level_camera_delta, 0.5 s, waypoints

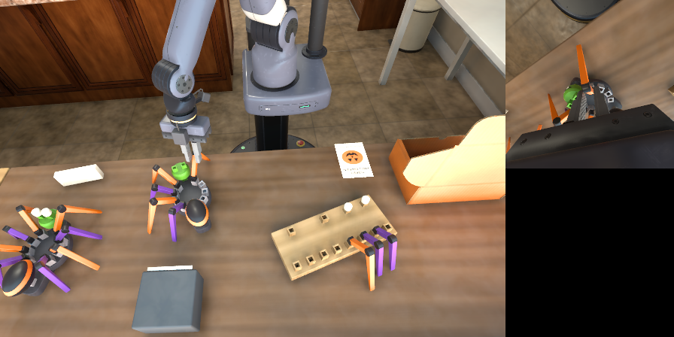R -199 584 476, -3 99 -16, 98 -1 -21, 17. Base. Camera 687, -6 80 59, 100 7 0

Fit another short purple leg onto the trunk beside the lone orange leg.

R563462472489441512503
